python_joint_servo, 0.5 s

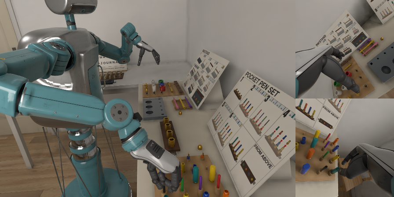R joints 65 100 -79 110 -130 43 -116, 417 -561 95, 3 -2 -100, 87 -50 4, 4, tips 16 33 123, 16 60 124, 6 43 73. L joints 51 48 -23 143 52 -115 56, 409 238 225, 0 0 -100, -100 0 0, 96, tips 15 12 123, 21 -106 124, 4 -106 125. Torso joints 286. Base. Camera 388 -909 492, 0 92 -40, 100 -3 -7
right.servo_j([1.127, 1.739, -1.375, 1.924, -2.277, 0.746, -2.022])
right.gripper.move(0.004)
right.move_thumb(0.016, 0.033, 0.123)
right.move_index(0.016, 0.060, 0.124)
right.move_middle(0.006, 0.043, 0.073)
left.servo_j([0.895, 0.832, -0.404, 2.503, 0.913, -2.007, 0.976])
left.gripper.move(0.096)
left.move_thumb(0.015, 0.012, 0.123)
left.move_index(0.021, -0.106, 0.124)
left.move_middle(0.004, -0.106, 0.125)
torso.move(0.286)
base.move(0.000, 0.000, 0.000)

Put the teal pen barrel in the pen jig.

right.servo_j([1.100, 1.711, -1.411, 1.889, -2.339, 0.697, -1.968])
right.gripper.move(0.012)
right.move_thumb(0.015, 0.027, 0.124)
right.move_index(0.015, 0.066, 0.125)
right.move_middle(0.006, 0.043, 0.074)
